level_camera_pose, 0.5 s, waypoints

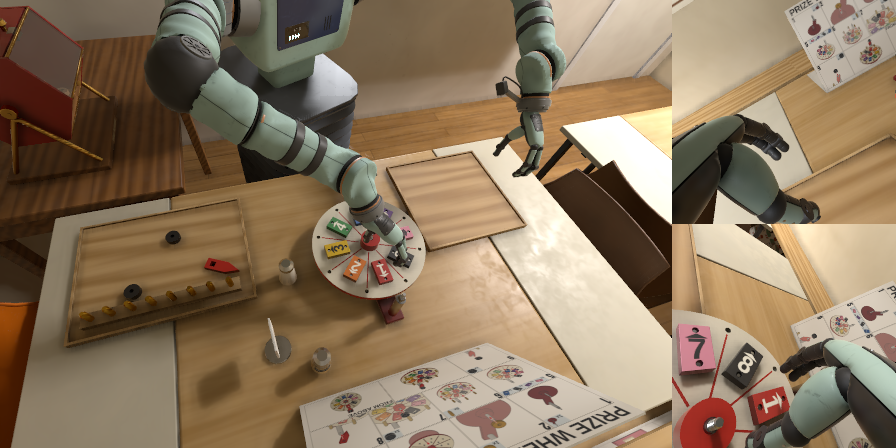R 139 592 332, -1 100 0, 81 1 -59, 66, tips 12 0 104, 18 79 105, 3 79 105. L 436 514 530, -27 95 -13, -41 1 91, 57, tips 13 -4 104, 18 -74 105, 4 -74 105. Base. Camera 706, 5 83 55, 100 -7 0
R535648333499600500581501441066t500500500i500500500m500500500 L609628383473595487459501591057t500500500i500500500m500500500 B500500500

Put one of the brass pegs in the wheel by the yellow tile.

R488649326499600501547501412066 L609628382473596487459501591058
